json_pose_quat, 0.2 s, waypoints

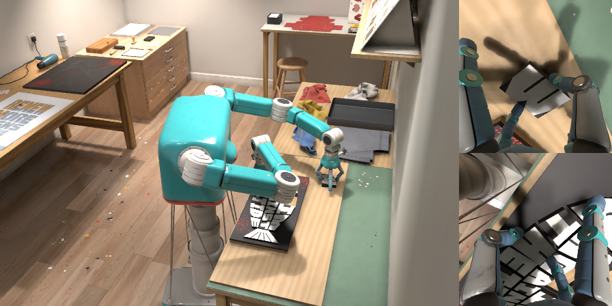R 276 26 53, 7 -2 -100, 95 -32 7, 49, tips 0 -31 124, 87 0 116, 0 31 123, -88 0 115. L 563 111 34, 0 0 -100, 100 -6 0, 55, tips 0 34 123, 92 0 112, 0 -35 123, -91 0 113. Base. Camera 271 -1515 1212, -8 84 -54, 100 6 -4
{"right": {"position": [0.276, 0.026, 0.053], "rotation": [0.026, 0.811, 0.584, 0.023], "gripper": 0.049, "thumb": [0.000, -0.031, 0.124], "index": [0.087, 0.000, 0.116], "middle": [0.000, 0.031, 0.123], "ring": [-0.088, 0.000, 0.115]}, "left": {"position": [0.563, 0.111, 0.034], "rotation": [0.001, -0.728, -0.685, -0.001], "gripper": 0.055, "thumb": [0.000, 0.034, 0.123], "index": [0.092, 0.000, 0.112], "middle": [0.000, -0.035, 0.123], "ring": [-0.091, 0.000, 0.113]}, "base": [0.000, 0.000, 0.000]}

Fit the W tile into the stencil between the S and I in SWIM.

{"right": {"position": [0.277, 0.026, 0.053], "gripper": 0.034, "thumb": [0.000, -0.027, 0.123], "index": [0.091, 0.000, 0.113], "middle": [0.000, 0.025, 0.122]}, "left": {"position": [0.563, 0.111, 0.035], "gripper": 0.040, "thumb": [0.000, 0.029, 0.122], "index": [0.089, 0.000, 0.115], "middle": [0.000, -0.029, 0.122]}}
